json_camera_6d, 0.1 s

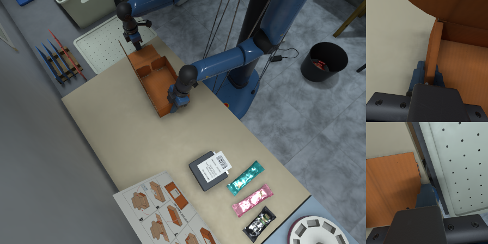R -241 -402 1047, 4 32 95, -49 -82 30, 0. L -51 -63 907, -32 51 80, -48 -81 33, 14. Base. Camera 1617, -5 -33 -94
{"right": {"position": [-0.241, -0.402, 1.047], "rotation": [-0.873, 0.471, -0.124, -0.486, -0.822, 0.297], "gripper": 0.000}, "left": {"position": [-0.051, -0.063, 0.907], "rotation": [-0.817, 0.275, -0.507, -0.478, -0.815, 0.328], "gripper": 0.014}, "base": [0.000, 0.000, 0.000]}

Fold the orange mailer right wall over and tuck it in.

{"right": {"position": [-0.240, -0.399, 1.038], "rotation": [-0.872, 0.474, -0.124, -0.488, -0.817, 0.306], "gripper": 0.002}, "left": {"position": [-0.050, -0.059, 0.917], "rotation": [-0.815, 0.270, -0.512, -0.479, -0.812, 0.334], "gripper": 0.011}, "base": [0.000, 0.000, 0.000]}
